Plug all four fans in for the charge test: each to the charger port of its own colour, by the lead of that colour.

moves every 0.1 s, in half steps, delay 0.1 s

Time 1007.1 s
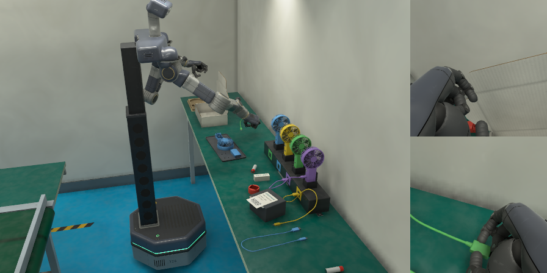C526 R561754806496591540599499511005t518532606i518560608m507545563r490542556l478542551e508678715 L486690886547588493423537449017t517475606i517430608m506456574r490460566l478461559e399708840

R481500405500490500500t500508496i502490494
R480506408501490502500t501510495i503488493
R481516410501490502500t501508496i502489494
R480526414500492500500t500504497i501493496m500501499
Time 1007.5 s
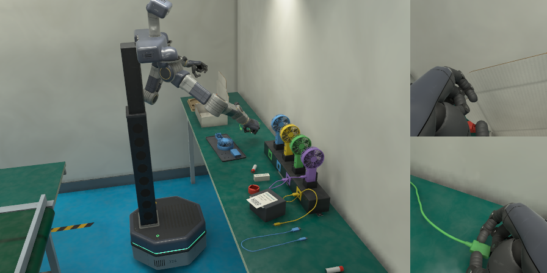C526 R557755788493591540599500517005t518532606i520560608m507545563r490543556l478542551e504674701 L485690886547588493423537449017t517475606i517430608m506456574r490460566l478461559e399708840

R485532432500494500500
R492534450
R498532465
R500528477
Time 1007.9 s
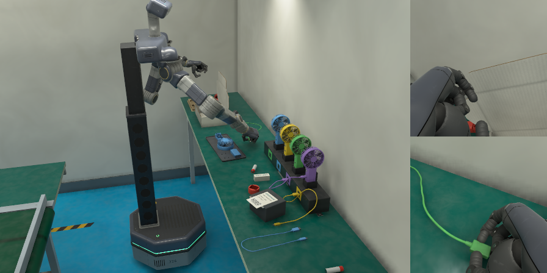C526 R555762774492591540598500520005t518532606i519560608m507546562r490543556l478542551e498673693 L485690886547588493423537449017t517475606i517430608m506456574r490460566l478461559e399708840

R497522490
R497516497
R498508501
R498502501t500503498i501494497
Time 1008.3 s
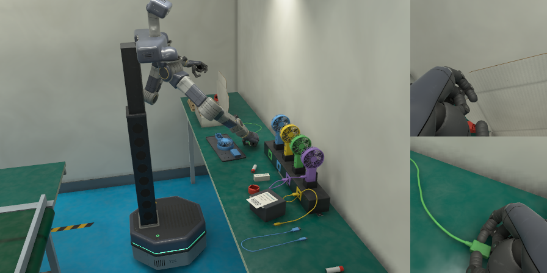C526 R555767772492591540598500520005t518532606i519560608m507546562r490543556l478542551e497676693 L486690886547588493423537449017t517475606i517430608m506456574r490460566l478461559e399708840

Rt500501499i500498499
Rt500499500i500501500
Rt500497500i500502500
Rt500496500i500503500
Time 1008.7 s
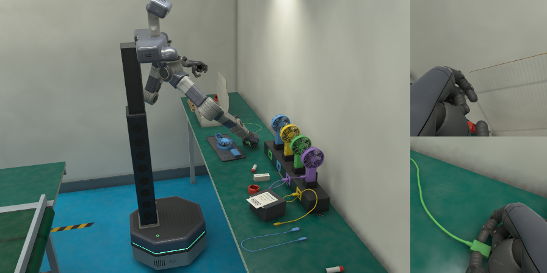C526 R555767772492591540598500520007t518532606i518561608m507546562r490543556l478542551e497676693 L486690886547588493423537449017t517475606i517430608m506456574r490460566l478461559e399708840

Rt500495501i500504500
Rt499495500i499507500m500499505r500500503l501498502
Rt499497500m500499506r500499504l500499503
Rm500500506r500498507l501498506
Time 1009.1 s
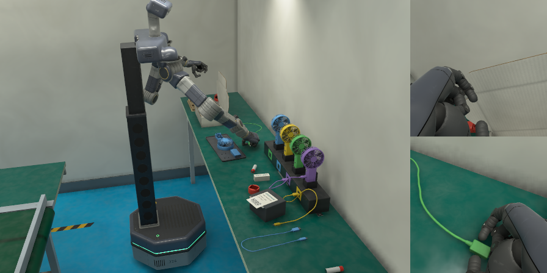C526 R555767772492591540598500520015t518526607i518567608m507545565r490542557l479541552e497676693 L486690886547588493423537449017t517475606i517430608m506456574r490460566l478461559e399708840

Ri499500499m500500506r500499504l500499503
Rm500499505r500500504l501498503
Rm500499504r500500502l500499503
Rm500499503
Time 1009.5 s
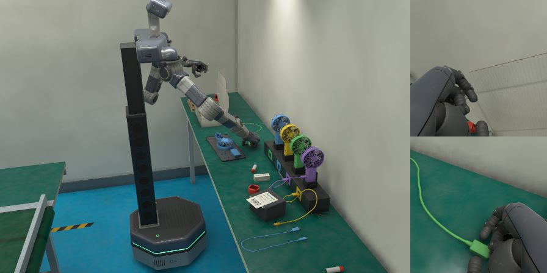C526 R555767772492591540598500520016t518525606i517568607m507544573r490541564l479539557e497676693 L486690886547588493423537449017t517475606i517430608m506456574r490460566l478461559e399708840

Rr500500502
hold
Rr500499501l500500501
Rr500499501
Re489514499
Re479522498
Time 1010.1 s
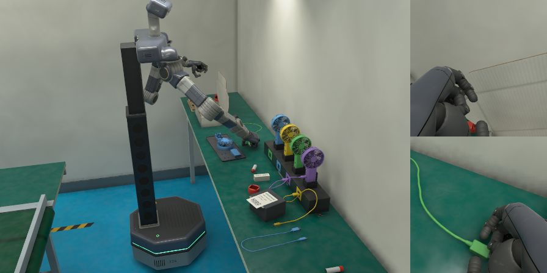C526 R555767772492591540598500520015t518525606i517568607m507543574r490540566l478539560e497676693 L486690886547588493423537449017t517475606i517430608m506456574r490460566l478461559e399708840

R500498500e477524498
Re477524500
Re475526501
Re471530502
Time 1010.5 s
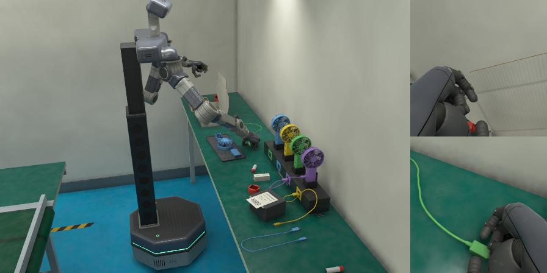C526 R555767772492591540598500520015t518525606i517568607m507543574r490540566l478539560e490683693 L485690886547588493422537449017t517475606i517430608m506456574r490460566l478461559e399708840

Re470532504
Re467534507
Re464536512
Re461538515
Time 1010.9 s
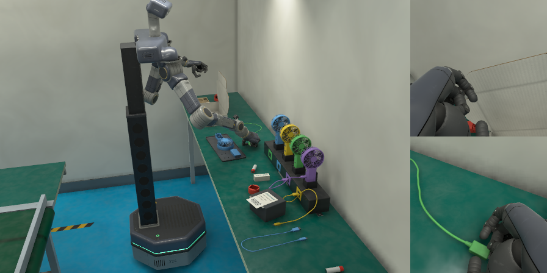C526 R555767772492591540598500520015t518525606i517568607m507543574r490540566l478539560e485688693 L486690886547588493422537449017t517475606i517430608m506456574r490460566l478461559e399708840

Re460538520
Re460538526
Re461538530
Re462536534
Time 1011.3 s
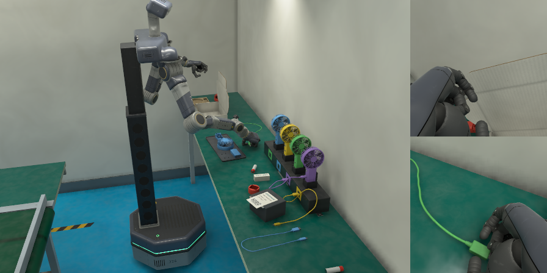C526 R555767772492591540598500520015t518525606i517568607m507543574r490540566l478539560e476696698 L486690886547588493423537449017t517475606i517430608m506456574r490460566l478461559e399708840

Re463536538
Re464532541
Re468528542
Re471524544
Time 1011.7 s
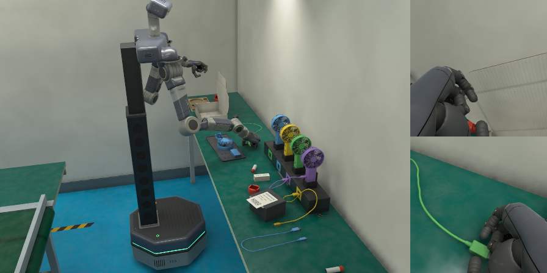C526 R555767772492591540598500520015t518525606i517568607m507543574r490540566l478539560e466705708 L486690886547588493423537449017t517475606i517430608m506456574r490460566l478461559e399708840

Re475522544
Re479518543
Re482516540
Re484512538
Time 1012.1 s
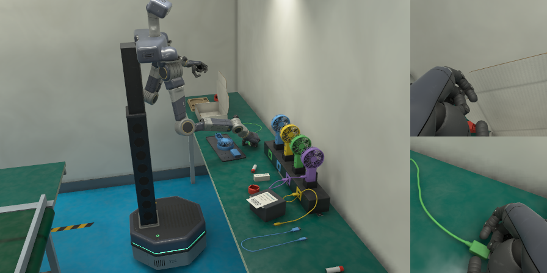C526 R555767772492591540598500520015t518525606i517568607m507543574r490540566l478539560e462709716 L485690886547588493423537449017t517475606i517430608m506456574r490460566l478461559e399708840

Re487510535
R498494501
R500482500e495502512
R502468499499502498500
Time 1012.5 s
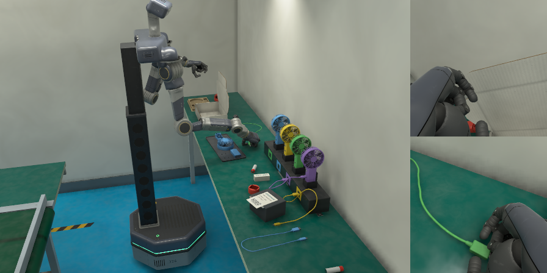C526 R555767772491591540598500521015t518525606i517568607m507543574r490540566l478539560e460711722 L485690886547588493423537449017t517475606i517430608m506456574r490460566l478461559e399708840

R499456496
R498440486
R493420477499502498500
R489408470501506496500
